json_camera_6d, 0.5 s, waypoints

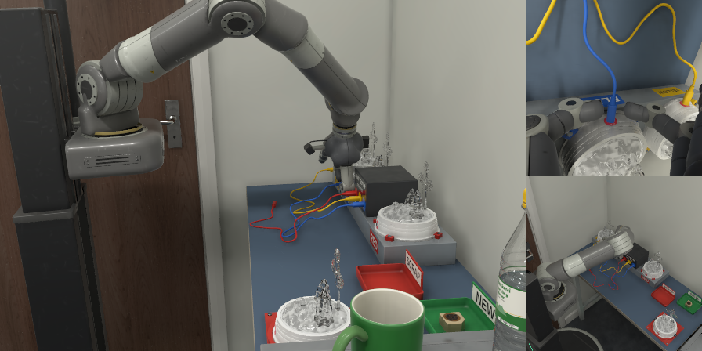R 212 23 1444, 5 76 65, -11 -64 76, 23, tips 0 -25 158, 30 112 167, 0 22 160, -30 111 168. Camera 1303, -4 -96 -28
{"arm": {"position": [0.212, 0.023, 1.444], "rotation": [-0.993, 0.111, -0.052, -0.111, -0.641, 0.759], "gripper": 0.023, "thumb": [0.000, -0.025, 0.158], "index": [0.030, 0.112, 0.167], "middle": [0.000, 0.022, 0.160], "ring": [-0.030, 0.111, 0.168]}}

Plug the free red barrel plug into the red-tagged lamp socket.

{"arm": {"position": [0.212, 0.024, 1.444], "rotation": [-0.993, 0.111, -0.052, -0.111, -0.641, 0.759], "gripper": 0.023, "thumb": [0.000, -0.024, 0.158], "index": [0.030, 0.124, 0.158], "middle": [0.000, 0.022, 0.160], "ring": [-0.030, 0.124, 0.157]}}
